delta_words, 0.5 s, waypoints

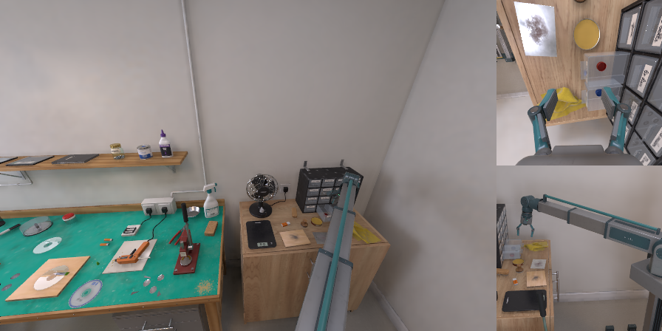R 574 695 844, -1 99 14, -9 -14 99, 75. Base. Camera 861, 0 43 90, 100 0 0

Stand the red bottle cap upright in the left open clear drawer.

R right 2 up 6 near 18 tipaway 0 open 21 B500500500
